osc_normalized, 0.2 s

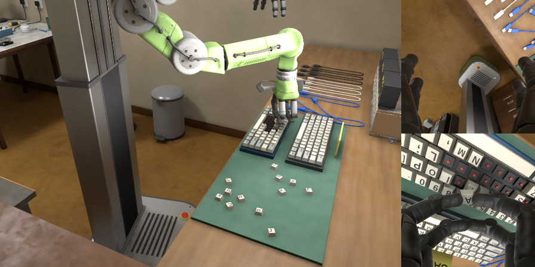R 510 33 856, 7 0 -100, -25 97 -1, 10, tips 18 -13 131, 18 12 131, -18 6 130, -18 -6 130. L 424 476 1116, 0 0 -100, 56 -83 0, 126, tips 18 74 147, 18 -74 147, -18 -74 147, -18 74 147. Base. Camera 429 -938 1378, -17 84 -52, 98 20 0

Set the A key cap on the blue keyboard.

[0.001, 0.204, -0.002, -0.003, 0.008, -0.234, 1.00, 0.000, 0.000, 0.000, 0.000, 0.000, 0.000, 0.000, 0.000, 0.000, 0.000, 0.000, 0.000, 0.000, 0.000, 0.000, 0.000, 0.000, 0.000, -1.00, 0.000, 0.000, 0.000, 0.000, 0.000, 0.000, 0.000, 0.000, 0.000, 0.000, 0.000, 0.000, 0.000, 0.000, 0.000]
